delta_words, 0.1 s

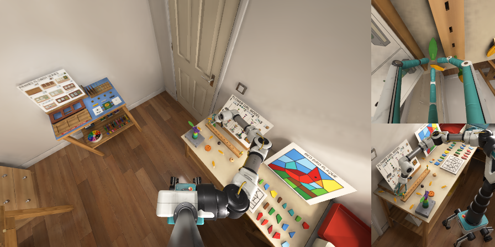R 287 1118 665, -12 92 38, -97 -20 17, 26, tips 0 -19 199, 17 9 199, -17 9 200. Base. Camera 1155, 0 87 49, 100 0 0

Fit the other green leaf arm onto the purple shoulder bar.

R left 1 down 17 tipaway 0 open 1t500500500i500500500m500501499 B500500500
